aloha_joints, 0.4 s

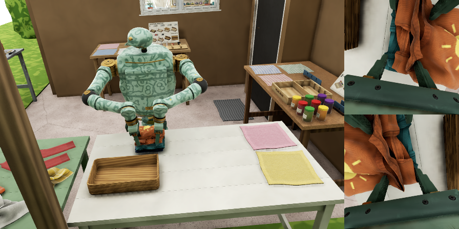R joints 82 22 -82 83 113 -100 2, 521 -60 886, -5 16 -99, 100 -2 -5, 62. L joints 90 20 -93 81 116 -91 -3, 522 47 888, -5 -16 -99, -100 2 5, 62. Torso joints 302. Base. Camera 1799 97 1736, -88 3 -48, 6 100 -5
[1.566, 0.345, -1.619, 1.420, 2.031, -1.589, -0.046, 0.56, 1.437, 0.380, -1.435, 1.449, 1.965, -1.741, 0.031, 0.57, 0.302, 0.000, 0.000, 0.000]

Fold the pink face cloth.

[1.574, 0.291, -1.592, 1.267, 2.073, -1.630, -0.132, 0.56, 1.458, 0.322, -1.411, 1.294, 1.992, -1.766, -0.057, 0.57, 0.302, 0.000, 0.000, 0.000]
